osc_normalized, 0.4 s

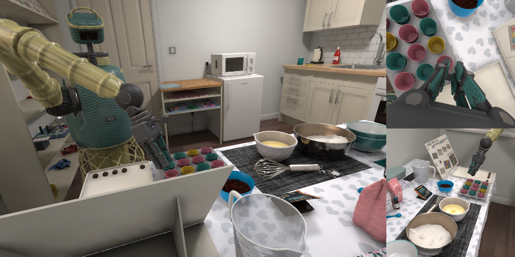R 839 10 88, 34 22 -91, 54 -84 0, 14. Base. Camera 1375 -228 424, -77 53 -37, 58 81 -5

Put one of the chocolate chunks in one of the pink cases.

[0.089, 0.151, -0.034, 0.000, -0.002, 0.010, 0.80, 0.000, 0.000, 0.000]
